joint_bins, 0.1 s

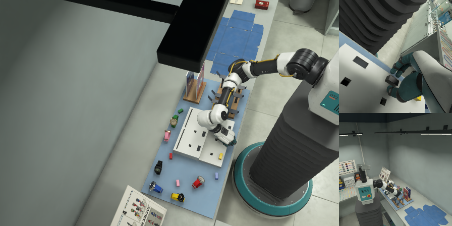R joints -6 48 112 87 -97 -88, 291 -311 55, 3 3 -100, -33 95 2, 27, tips 15 26 124, 24 68 125, 6 68 125, -10 40 62, -22 40 55. Torso joints 450. Base. Camera 870 -93 1397, -34 -36 -87, -63 77 -7

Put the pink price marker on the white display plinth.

130 130 129 131 129 134 72 128 128 128 128 128 128 128 128 128 128 128 129 128 128 128 128 128 128 128
